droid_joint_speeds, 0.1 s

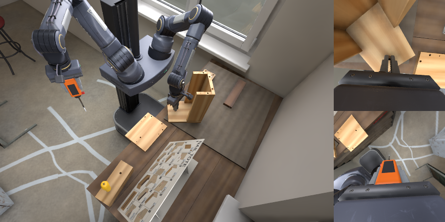R joints 9 -32 -34 101 -33 92 -16, 99 -500 356, 0 0 -100, -50 -86 0, 42. L joints -33 62 16 95 -55 45 88, 399 -121 62, 17 0 -99, 2 -100 1, 6. Torso joints 591. Base. Camera 653 -681 970, -26 47 -84, 79 60 9

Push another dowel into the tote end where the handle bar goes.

[0.00, 0.00, 0.00, 0.00, 0.00, 0.00, 0.00, 0.71, 0.00, 0.00, 0.00, 0.00, 0.00, 0.00, 0.00, 1.00, 0.000, 0.000, 0.000, 0.00]
